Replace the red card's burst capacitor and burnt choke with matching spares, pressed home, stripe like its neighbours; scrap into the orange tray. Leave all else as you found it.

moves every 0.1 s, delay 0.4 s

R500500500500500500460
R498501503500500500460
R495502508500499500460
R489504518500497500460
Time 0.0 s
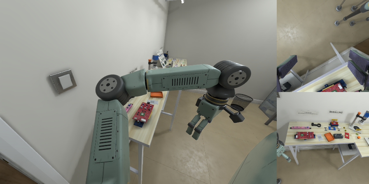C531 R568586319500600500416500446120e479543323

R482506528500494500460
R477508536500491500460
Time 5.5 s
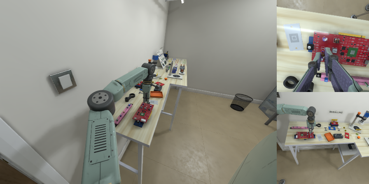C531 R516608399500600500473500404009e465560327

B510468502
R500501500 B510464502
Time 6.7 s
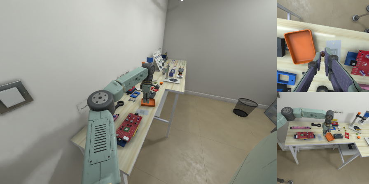C531 R516608399500600500473500404009e463561325

B505484501
B503491500
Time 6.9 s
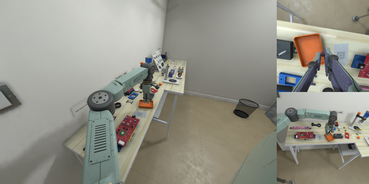C531 R516608399500600500473500404009e463560325

B501496500
hold
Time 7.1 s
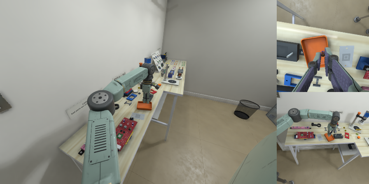C531 R516608399500600500473500404009e464560325

hold
hold
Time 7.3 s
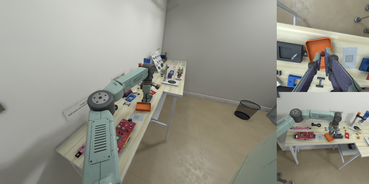C531 R516608399500600500473500404009e464560326

hold
hold
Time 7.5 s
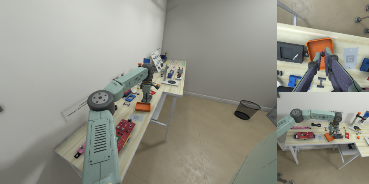C531 R516608399500600500473500404009e465560327

R500505500
R500512500
R500520500
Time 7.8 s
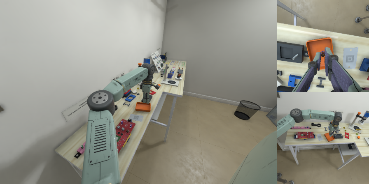C531 R516608399500600500473500404009e465560326

R500524500
R500523500
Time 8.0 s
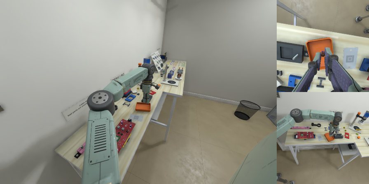C531 R516608399500600500473500404009e465560327

R500519500
R500513500
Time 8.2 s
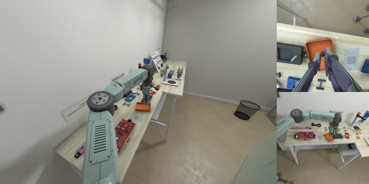C531 R517611399500600500473500404009e464562327

R500508500500500500510
R500503500500500500509
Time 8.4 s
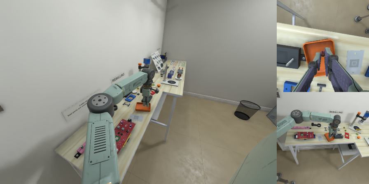C531 R516617399500600500473500404009e463564327

hold
hold
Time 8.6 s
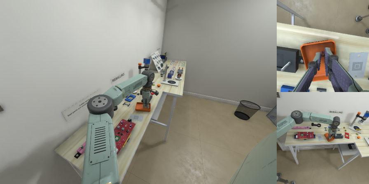C531 R516621399500600500473500404009e463566327

hold
hold
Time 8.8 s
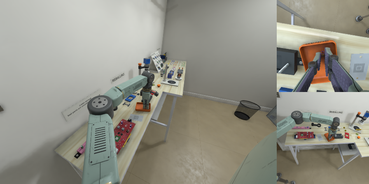C531 R516622399500600500473500404010e462567327

R500494500
R499487499
